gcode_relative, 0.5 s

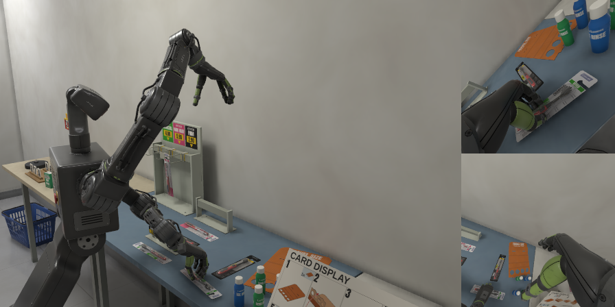R 440 -121 651, 0 0 -100, 100 0 0, 96, tips 15 -12 123, 21 106 124, 4 106 125, -13 107 122, -28 104 102. L 364 -129 23, 1 0 -100, -100 -3 -1, 16, tips 15 -31 125, 22 -62 126, 4 -62 125, -12 -59 122, -27 -58 109. Base. Camera -167 -1473 863, 43 86 -26, 89 -45 -1

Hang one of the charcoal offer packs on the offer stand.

T2 G91 G1 X4.0 Y20.2 Z34.9 A-9.9 B15.2 C3.4 S1.5
T2 M100 (thumb) -0.8 3.8 0.7
T2 M100 (index) -0.3 -2.0 0.5
T2 M100 (middle) -0.5 -1.4 1.0
T2 M100 (ring) 0.3 -1.2 0.0
